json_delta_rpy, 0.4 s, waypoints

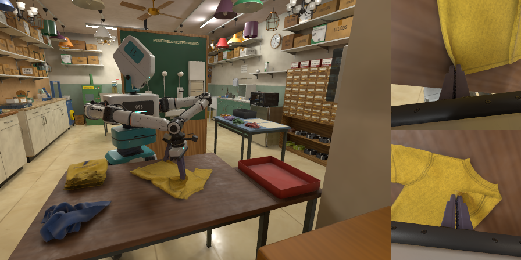R 592 9 855, 4 14 -99, 58 -81 -9, 3. L 276 102 818, -8 -35 -93, 18 -93 34, 2. Base. Camera 1298 -511 1306, -74 63 -24, 64 76 0

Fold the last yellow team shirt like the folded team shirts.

{"right": {"position": {"x": -0.8, "y": 3.8, "z": -9.0}, "rotation": {"roll": 0.0, "pitch": 0.0, "yaw": 0.8}, "grip": 0.00}, "left": {"rotation": {"roll": -0.1, "pitch": 0.0, "yaw": 0.0}, "grip": 0.00}}
